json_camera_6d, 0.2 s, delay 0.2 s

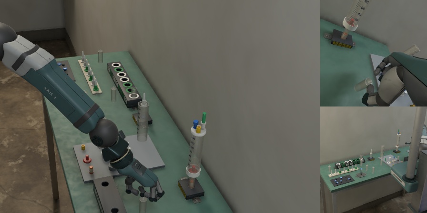R -48 262 1249, -6 83 56, 93 24 -27, 17, tips 17 25 107, 17 69 108, 6 43 74. Base. Camera 980, 6 -83 -56
{"arm": {"position": [-0.048, 0.262, 1.249], "rotation": [0.361, -0.504, 0.785, 0.931, 0.245, -0.271], "gripper": 0.017, "thumb": [0.017, 0.025, 0.107], "index": [0.017, 0.069, 0.108], "middle": [0.006, 0.043, 0.074]}, "base": [0.000, 0.000, 0.000]}

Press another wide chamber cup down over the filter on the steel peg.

{"arm": {"position": [-0.049, 0.280, 1.261], "rotation": [0.359, -0.506, 0.784, 0.932, 0.243, -0.270], "gripper": 0.017, "thumb": [0.017, 0.025, 0.107], "index": [0.017, 0.069, 0.108], "middle": [0.006, 0.044, 0.074]}, "base": [0.000, 0.000, 0.000]}
